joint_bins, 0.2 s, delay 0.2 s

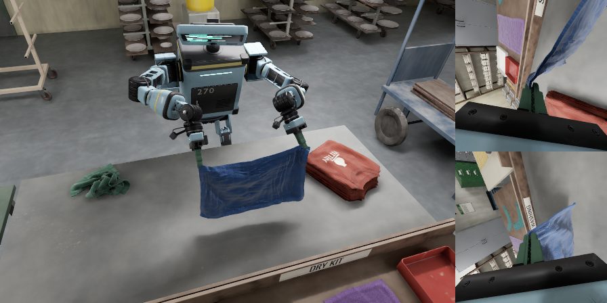R joints 123 30 -102 74 71 -58 -38, 725 -207 1160, 71 0 -70, -70 0 -71, 2. L joints 103 25 -66 71 37 -87 134, 722 238 1163, 68 27 -68, -70 0 -71, 3. Torso joints 476. Base. Camera 1593 -355 2004, -72 21 -66, 26 96 3

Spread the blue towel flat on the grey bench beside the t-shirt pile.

124 136 125 148 114 128 145 0 118 136 128 147 124 125 137 1 128 128 128 128
